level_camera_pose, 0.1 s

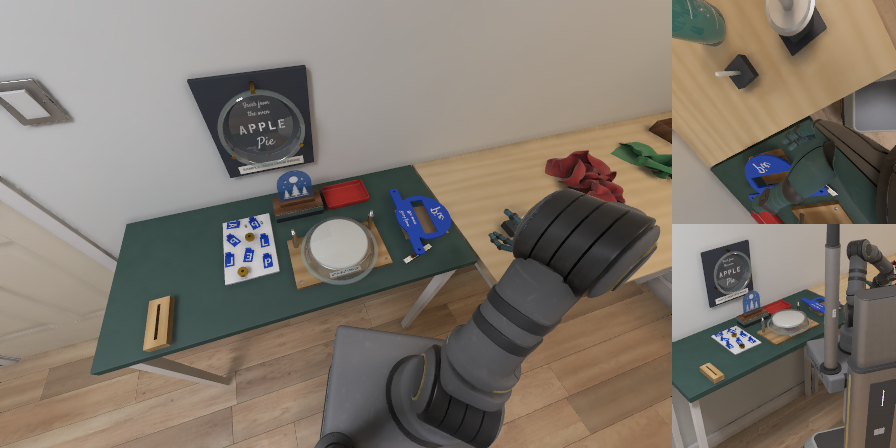R 426 524 387, -41 13 90, 6 99 -12, 72, tips 12 -3 105, 20 82 106, 6 82 105. Base. Camera 1460, 0 80 60, 100 0 0
R607631347459513590506599488072t500500500i500500500m500500500 B500500500

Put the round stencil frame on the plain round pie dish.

R601631355442542569528591468078t500497500i500502500m500503500
